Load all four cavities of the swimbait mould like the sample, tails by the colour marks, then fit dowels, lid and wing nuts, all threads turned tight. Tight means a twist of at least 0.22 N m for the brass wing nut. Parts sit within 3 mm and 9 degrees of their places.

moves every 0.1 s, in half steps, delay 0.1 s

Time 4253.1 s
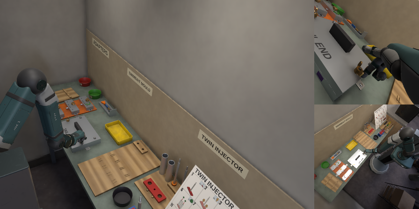C535 R420754503508595530548470583000t552587590i515557627m506544575e398626449

R472500551500490500500t478457489
R496502556t478457489i496496499
R522502546500500500500t479459490i496496498
R540500526500506500500t479458489
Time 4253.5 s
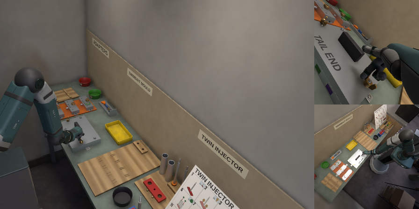C535 R417754512507595530544470585000t552587590i516556627m506544575e396627451

R547498502500510500500t478457489
R542500477500510500500t480458490i496493497
R526500460500508500500t480458490i496496499
R503500454500506500500t478457489
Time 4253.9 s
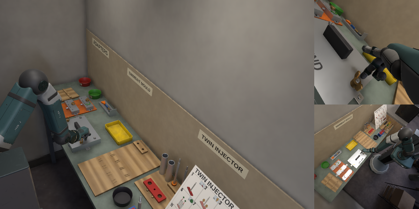C535 R426755511509595529549470582000t552587590i516555626m506544575e399628450

R481498457500500500500t479458490i496497499
R463500471500494500500t480458489i496495498
R454502494500490500500t478457489
R459502519500490500500t478457488
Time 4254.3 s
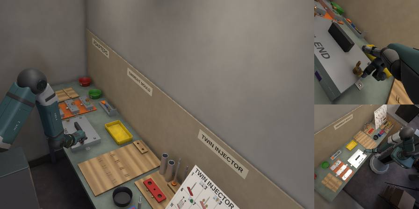C535 R420754503509595529548470583000t552587590i515558627m506544575e398626449

R468500544500490500500t480458489i496494498
R485502556500492500500t479458490i496495498
R513500552500498500500t479458489i495496499
R536500533500504500500t479458490i496495498
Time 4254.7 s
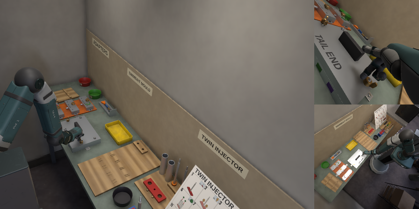C535 R417755512507595530544470585000t552587590i516554626m506544575e396627452

R547500510500508500500t479458489
R543500489500510500500t479458490
R529498473500508500500t478457489i496496498
R512498469500506500500t479458490i495497499
